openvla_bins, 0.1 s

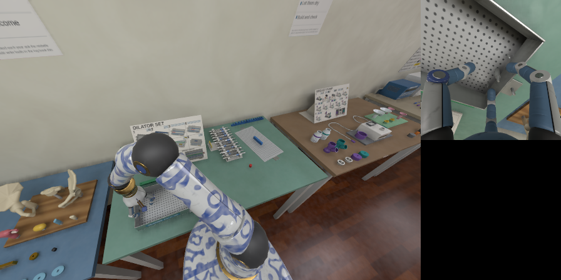R -338 325 696, 0 72 69, -94 23 -24, 64, tips 0 -40 146, 34 20 147, -35 21 147. Base. Camera 769, 0 -72 -70

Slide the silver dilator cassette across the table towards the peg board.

117 131 124 128 128 128 130 128 128 128 128 128 128 128 128 128 128 128 128
